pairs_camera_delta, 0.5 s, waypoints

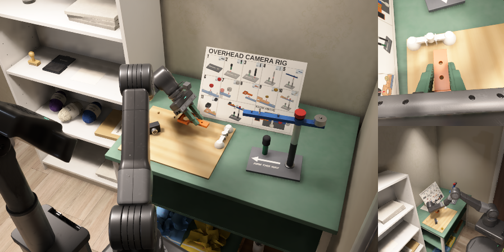R 37 -25 1605, 63 75 20, -50 59 -63, 25. Camera 1143, -3 -74 -67

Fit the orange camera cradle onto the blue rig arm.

position x=+113 y=-83 z=-115 rotation rx=-0.7 ry=-5.6 rz=-5.0 grip=-25
